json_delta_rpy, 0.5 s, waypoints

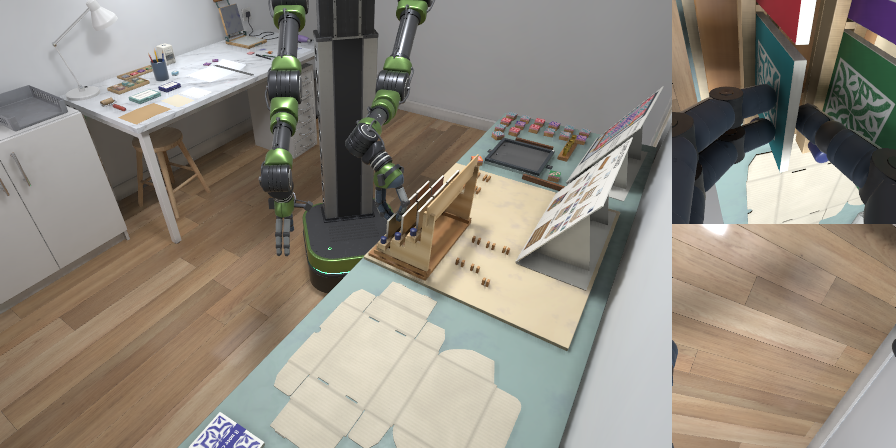R 692 -327 41, 19 -3 -98, 96 -22 19, 126, tips 0 -75 146, 12 74 147, -12 74 147. L 758 -14 133, 36 11 -93, 67 67 34, 10, tips 0 14 146, 12 -13 146, -12 -12 146. Base. Camera 1759 -322 914, -78 11 -61, 16 99 -3

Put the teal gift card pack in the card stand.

{"right": {"position": {"x": -0.2, "y": -0.2, "z": -0.1}, "rotation": {"roll": -0.1, "pitch": 0.0, "yaw": 0.0}}, "left": {"position": {"x": -14.2, "y": -5.4, "z": 37.3}, "grip": 0.10, "thumb": {"thumb_x": 0.0, "thumb_y": 2.2, "thumb_z": -0.5}, "index": {"index_x": 0.0, "index_y": -2.2, "index_z": 1.0}, "middle": {"middle_x": 0.0, "middle_y": -2.5, "middle_z": 0.0}}}
